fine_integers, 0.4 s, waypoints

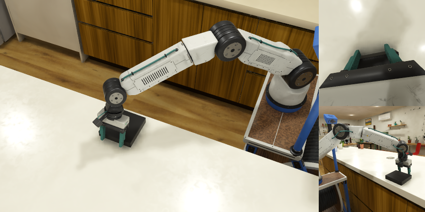R 802 552 25, 0 26 -96, 100 0 0, 70. Camera 290 1279 1240, 26 -60 -76, -91 -40 1
80171,55163,2536,-20807,-20739,-2760,7001

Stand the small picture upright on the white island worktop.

80181,49725,2518,-20830,-20753,-2704,7000
